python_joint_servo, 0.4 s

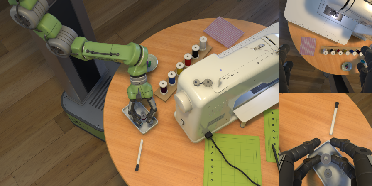R joints -11 -10 26 87 115 105 -61, 519 -252 75, 33 -48 -81, -82 -58 1, 17, tips 19 -17 147, 18 16 147, -18 17 146, -18 -16 146. L joints 4 53 52 14 121 154 -162, 673 210 412, 8 -10 -99, -10 -99 9, 126, tips 18 74 147, 18 -74 147, -18 -74 147, -18 74 147. Torso joints 763. Camera 911 -665 1234, -35 37 -86, 84 52 -11
right.servo_j([-0.186, -0.172, 0.455, 1.511, 2.000, 1.832, -1.057])
right.gripper.move(0.017)
right.move_thumb(0.019, -0.017, 0.147)
right.move_index(0.018, 0.016, 0.147)
right.move_middle(-0.018, 0.017, 0.146)
right.move_ring(-0.018, -0.016, 0.146)
left.servo_j([0.065, 0.932, 0.913, 0.243, 2.119, 2.686, -2.819])
left.gripper.move(0.126)
left.move_thumb(0.018, 0.074, 0.147)
left.move_index(0.018, -0.074, 0.147)
left.move_middle(-0.018, -0.074, 0.147)
left.move_ring(-0.018, 0.074, 0.147)
torso.move(0.763)

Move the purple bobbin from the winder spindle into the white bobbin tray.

right.servo_j([-0.230, -0.173, 0.379, 1.474, 2.034, 1.720, -0.903])
right.move_middle(-0.018, 0.007, 0.142)
right.move_ring(-0.018, -0.006, 0.143)
left.servo_j([0.065, 0.933, 0.910, 0.243, 2.119, 2.685, -2.819])
